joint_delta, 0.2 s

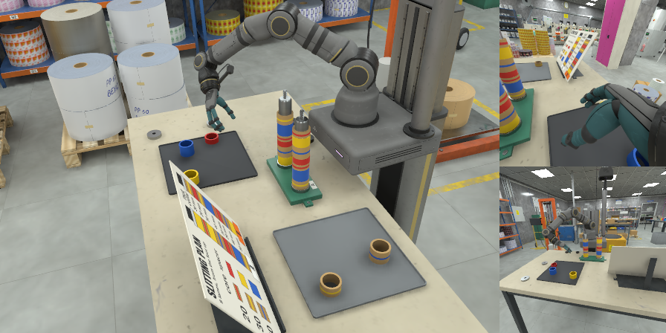R joints 39 53 -1 73 43 88 -84, 439 -151 928, -42 46 -78, 74 68 0, 64, tips 13 1 105, 18 77 105, 4 78 105. Torso joints 571. Base. Camera 763 1042 1646, -25 -77 -59, -94 35 -5

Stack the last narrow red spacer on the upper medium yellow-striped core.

R552551486442546468536499t500499500m500500500 B500500500
